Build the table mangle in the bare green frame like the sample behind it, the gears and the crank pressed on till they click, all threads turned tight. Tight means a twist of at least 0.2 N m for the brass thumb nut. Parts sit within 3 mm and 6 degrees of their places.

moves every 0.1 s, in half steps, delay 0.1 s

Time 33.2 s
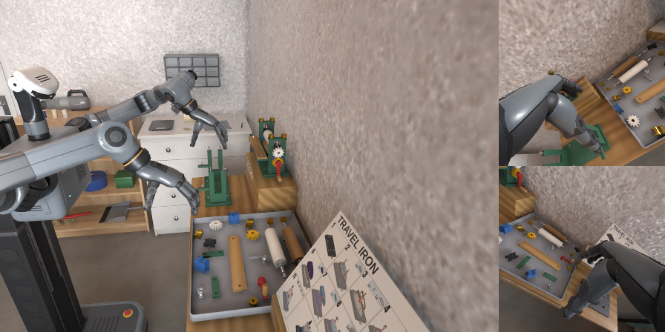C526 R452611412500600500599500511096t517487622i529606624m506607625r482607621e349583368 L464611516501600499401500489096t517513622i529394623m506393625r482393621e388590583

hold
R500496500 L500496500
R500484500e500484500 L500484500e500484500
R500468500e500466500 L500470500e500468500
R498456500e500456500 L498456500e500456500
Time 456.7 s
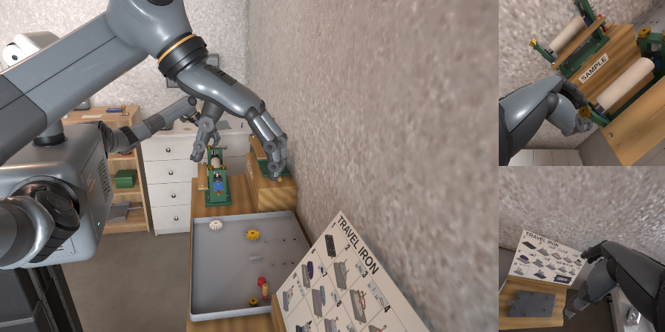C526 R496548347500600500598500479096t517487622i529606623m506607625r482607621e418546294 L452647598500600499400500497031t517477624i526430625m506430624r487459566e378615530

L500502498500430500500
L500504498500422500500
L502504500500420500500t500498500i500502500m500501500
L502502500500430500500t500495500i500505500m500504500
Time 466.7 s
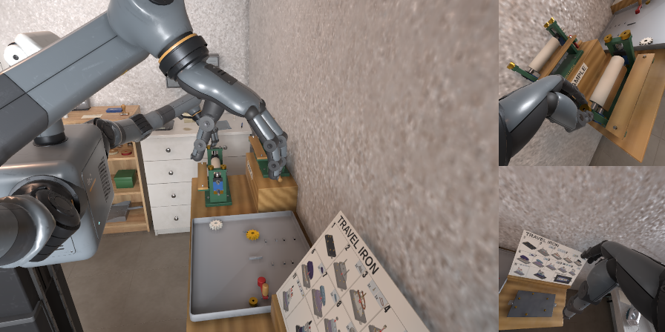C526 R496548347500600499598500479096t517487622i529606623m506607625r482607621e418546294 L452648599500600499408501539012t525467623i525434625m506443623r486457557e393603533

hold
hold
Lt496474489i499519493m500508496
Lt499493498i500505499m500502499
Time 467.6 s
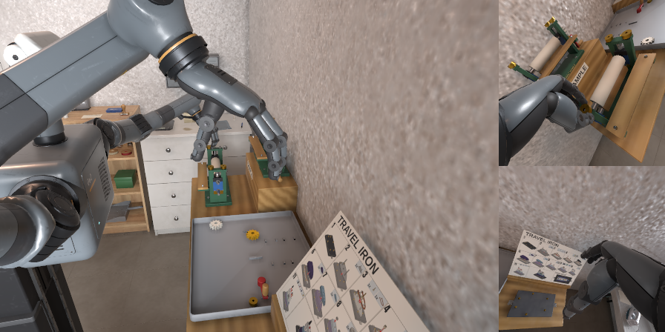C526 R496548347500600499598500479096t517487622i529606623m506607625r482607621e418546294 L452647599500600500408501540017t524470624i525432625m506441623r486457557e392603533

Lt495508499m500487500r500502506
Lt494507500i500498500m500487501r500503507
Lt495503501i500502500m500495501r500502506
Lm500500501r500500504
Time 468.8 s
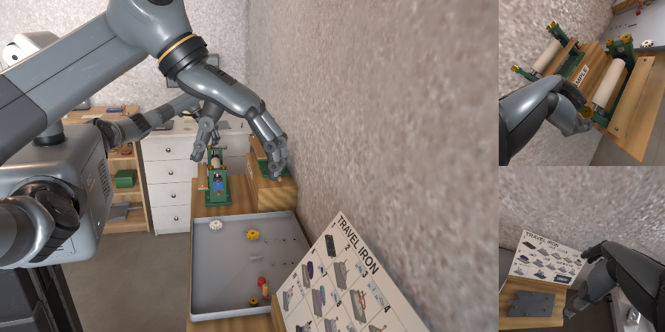C526 R496548347500600500598500479096t517487622i529606623m506607625r482607621e418546294 L452644599500600500408500540032t517477623i526429625m506429624r487460566e392602534

L498482500
L500494500
hold
hold
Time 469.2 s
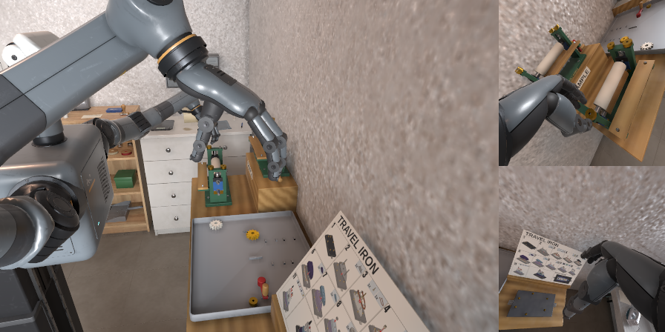C526 R496548347500600500598500479096t517487622i529606623m506607625r482607621e418546294 L452641599500600500408500540032t517477623i526429625m506429624r487460566e392601534

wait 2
Lt500501500i500499500
Lt500508502i501490502m500508496
Lt500521502i502478502m500519480
Lt500530499i503471499m500525461
Lt500527497i502476497m500517459
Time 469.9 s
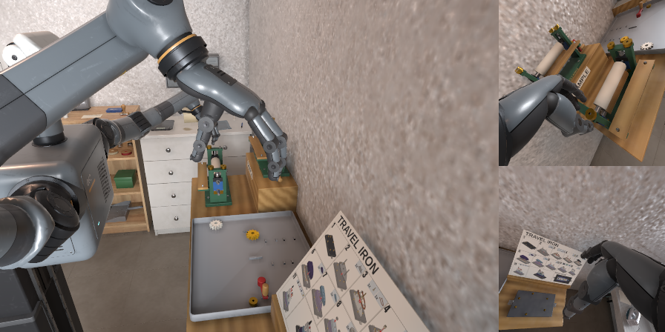C526 R496548347500600500598500479096t517487622i529606623m506607625r482607621e418546294 L452641599500600500408500540041t516485625i527419627m506439618r487460566e392601534

Lm500506475
Lm500502490
Lm500501495
hold
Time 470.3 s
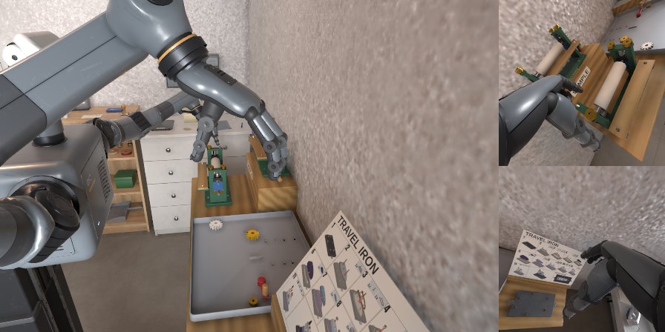C526 R496548347500600500598500479096t517487622i529606623m506607625r482607621e418546294 L452641599500600499408500540070t516512622i529395624m506456579r487460566e392601534

L500494496t500496501i499505501
L503484488502502500500t501490501i499511501
L509480468504508498500t500490501i499511501
L517486437504516496500t500488500i499512500
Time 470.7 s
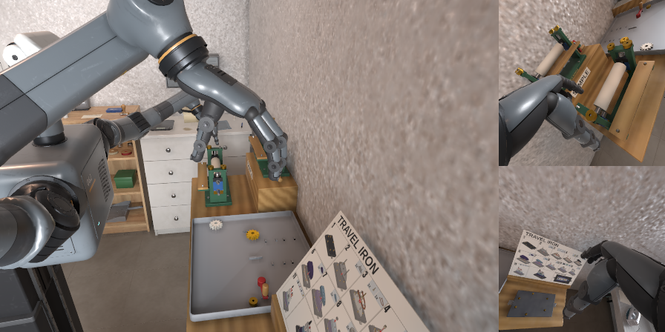C526 R496548347500600500598500479096t517487622i529606623m506607625r482607621e418546294 L452639598500600500409500540063t517508623i528401625m506456575r487460566e390601534

L522496409504524494500t500487500i499512500
L525500395506528492500t500487500i499511500
L527502391506530492500t500486500i499511500
L529504389504530492500t500487500i499512500e467534484
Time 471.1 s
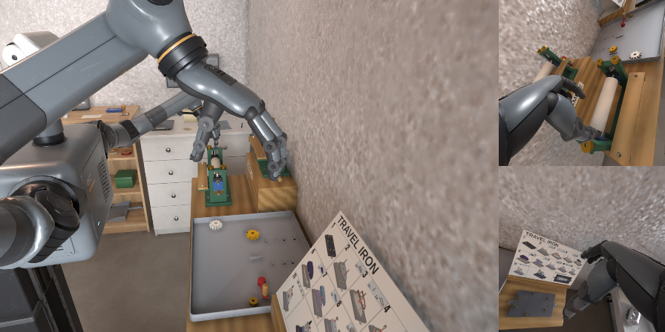C526 R496548347500600500598500479096t517487622i529606623m506607625r482607621e417546295 L457638581504600505416501554040t517493623i527416625m506456575r487460566e379610532

L531504389504530490500t500490500i499512500e473530485
L531504389506530490500t500492500i499505500
L529502389506530492500t500494500i500505500
L529502389504530492500t501494499i499512498m500500499r500500499
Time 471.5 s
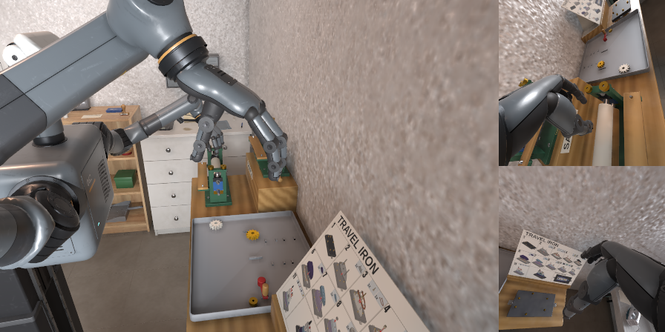C526 R496548347500600500598500479096t517487622i529606623m506607625r482607621e417546295 L463638558512599509430502571021t517479623i526429625m506456575r487460566e372617528

L531508389504530490500t500501500i500503500r500500501
L529516391504528490500t500497500i500504499r500499500
L529522393504528490500t499500501i500496501r500500501
L527528395502528490500t500499500m500500501
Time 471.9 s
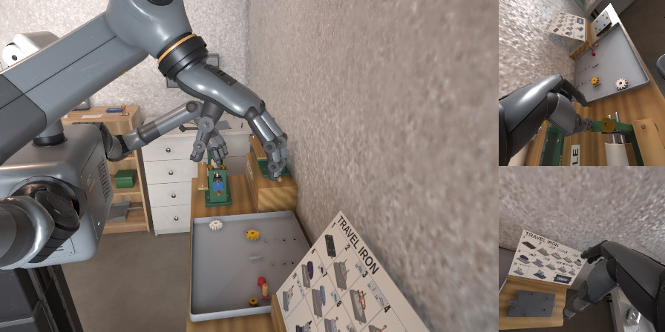C526 R496548347500600500598500479096t517487622i529606623m506607625r482607621e417546295 L470640534520597510447502585015t517476623i525434625m506456574r487460567e372622526

L527530397502530490500
L527530397502530490500
L529530397500528490500
L529532395500528490500
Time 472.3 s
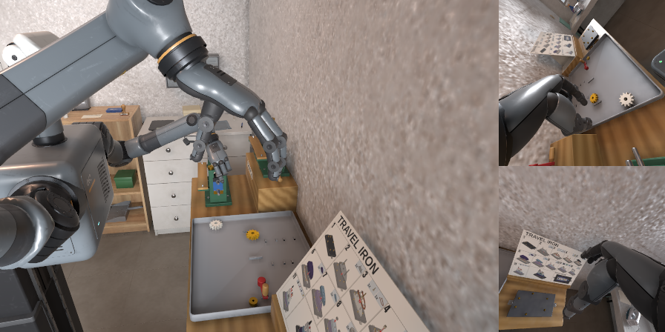C526 R496548347500600500598500479096t517487622i529606623m506607625r482607621e417546295 L476646512529595508467503594015t517475623i525432625m506456575r487460567e374627523

L527532397500528490500
L527530397499528488500
L529530397499528488500
L529530397498528490500
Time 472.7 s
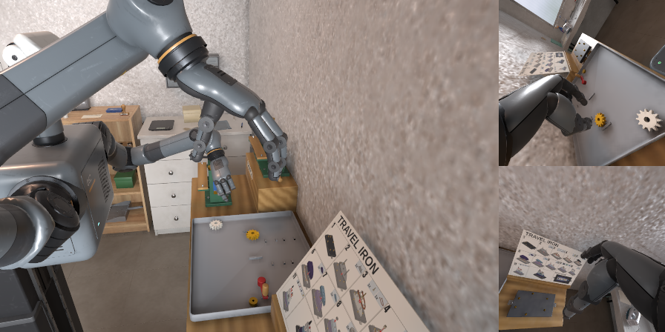C526 R496548347500600500598500479096t517487622i529606623m506607625r482607621e417546294 L483653489537593501487504599015t517475623i525432625m506456575r487460567e381631520

L527530397498528490500
L527530397497528488500
L529530399497528488500
L529532399498528490500
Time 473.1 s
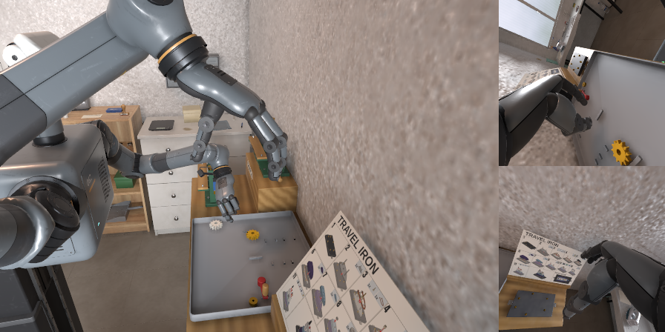C526 R496548347500600500598500479096t517487622i529606623m506607625r482607621e417546294 L489659466543590491509505599015t517475623i525432625m506456575r487460567e391636516

L527530399499528488500
L527530397499528488500
L529530397498528490500
L529530399498526490500
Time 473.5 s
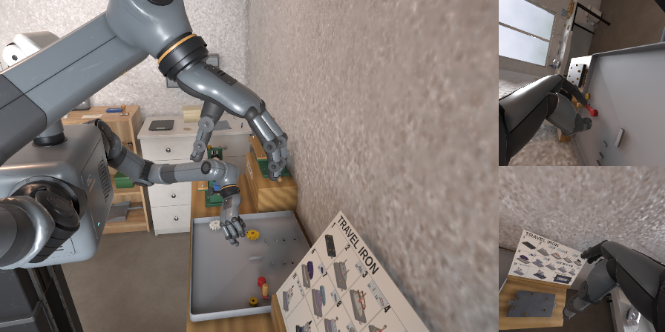C526 R496548347500600500598500479096t517487622i529606623m506607625r482607621e417546295 L495666444547586481530505595015t517475623i525432625m506456575r487460567e403640508

L529530399499526488500
L529532397499528488500
L526532403498526490500
L522536415498524492500
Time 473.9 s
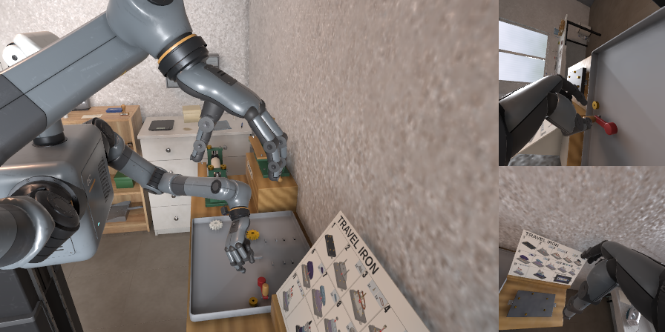C526 R496548347500600499598500479096t517487622i529606623m506607625r482607621e417546295 L502673421549582470549502587015t517475623i525432625m506456575r487460567e417642497

L517536441498516492500
L507536470498508496500
L500526492
L500512500
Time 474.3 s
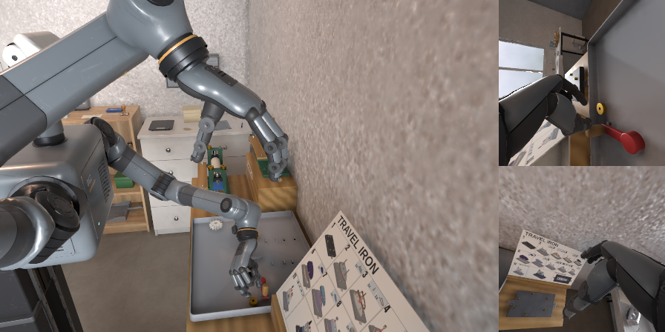C526 R496548347500600500598500479096t517487622i529606623m506607625r482607621e417546294 L506681407548579463560500580015t517475623i525432625m506456575r487460567e424642488

hold
hold
hold
hold
